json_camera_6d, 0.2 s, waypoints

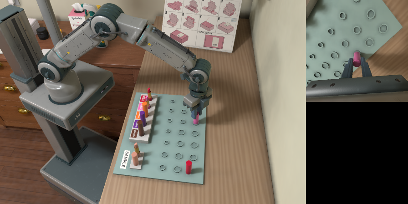R 176 48 1106, 6 69 72, 78 -49 40, 20. Camera 912, -6 -69 -72
{"arm": {"position": [0.176, 0.048, 1.106], "rotation": [-0.627, -0.536, 0.566, 0.777, -0.487, 0.400], "gripper": 0.020}}

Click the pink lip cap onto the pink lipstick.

{"arm": {"position": [0.174, 0.043, 1.103], "rotation": [-0.627, -0.535, 0.566, 0.777, -0.487, 0.399], "gripper": 0.000}}
